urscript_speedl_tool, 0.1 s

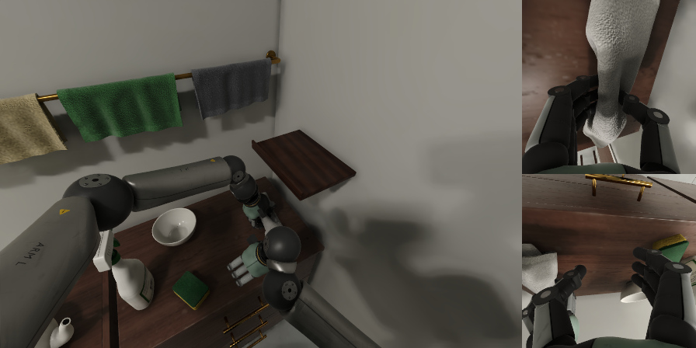R -36 617 289, -34 90 26, -75 -10 -65, 69, tips 0 -44 145, 23 43 146, 0 43 146, -23 43 147. L 13 657 485, 28 93 22, 82 -35 45, 18, tips 0 19 144, 23 -17 147, 0 -17 146, -23 -17 146. Base. Head -8 42. Camera 706, 0 67 74, 100 0 0

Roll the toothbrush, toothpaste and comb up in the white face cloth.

speedl(in_tool([0.000, 0.000, 0.000, 0.00, 0.00, 0.00]), a=5) # right
rq_move(114) # right
set_thumb([0.000, 0.000, 0.000]) # right
set_index([0.000, 0.000, 0.000]) # right
set_middle([0.000, 0.000, 0.000]) # right
set_ring([0.000, 0.000, 0.000]) # right
speedl(in_tool([0.004, -0.041, -0.007, 0.37, 0.03, 0.05]), a=5) # left
rq_move(247) # left
set_thumb([0.000, 0.000, 0.000]) # left
set_index([0.000, 0.000, 0.000]) # left
set_middle([0.000, 0.000, 0.000]) # left
set_ring([0.000, 0.000, 0.000]) # left
set_base([0.000, 0.000, 0.00])
set_head([0.00, 0.00])
